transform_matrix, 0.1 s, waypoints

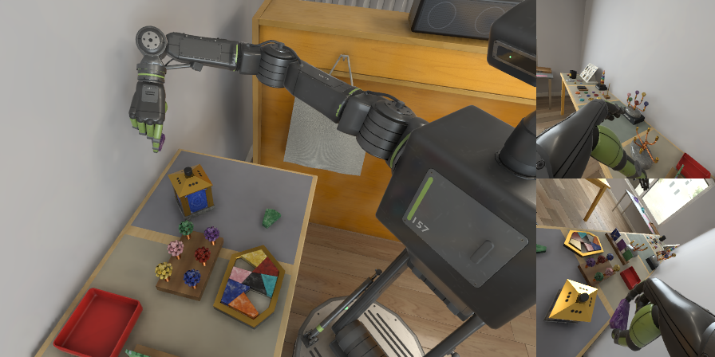R 426 -579 239, 17 -7 -98, 40 91 1, 33, tips 15 15 124, 15 79 125, 7 45 62, -10 43 56, -22 41 51. L 462 134 345, 49 -68 -55, -87 -44 -24, 96, tips 15 12 123, 21 -106 124, 4 -106 125, -13 -107 122, -28 -104 102. Base. Camera 529 94 755, -38 -58 -72, -85 52 3
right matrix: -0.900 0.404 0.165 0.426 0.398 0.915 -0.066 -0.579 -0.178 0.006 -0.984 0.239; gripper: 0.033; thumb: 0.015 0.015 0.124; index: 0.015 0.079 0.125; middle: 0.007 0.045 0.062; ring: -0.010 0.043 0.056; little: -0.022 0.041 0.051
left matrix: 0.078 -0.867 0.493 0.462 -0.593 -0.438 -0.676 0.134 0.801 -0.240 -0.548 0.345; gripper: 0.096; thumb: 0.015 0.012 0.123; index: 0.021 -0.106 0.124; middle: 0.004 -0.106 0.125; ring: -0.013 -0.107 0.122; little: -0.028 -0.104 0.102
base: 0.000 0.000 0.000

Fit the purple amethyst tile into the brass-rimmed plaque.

right matrix: -0.969 0.177 0.173 0.406 0.176 0.984 -0.019 -0.496 -0.174 0.012 -0.985 0.289; gripper: 0.018; thumb: 0.015 0.028 0.122; index: 0.016 0.065 0.123; middle: 0.007 0.045 0.063; little: -0.021 0.041 0.052
left matrix: 0.077 -0.866 0.493 0.462 -0.592 -0.438 -0.676 0.134 0.802 -0.240 -0.547 0.345
base: 0.001 0.001 0.000
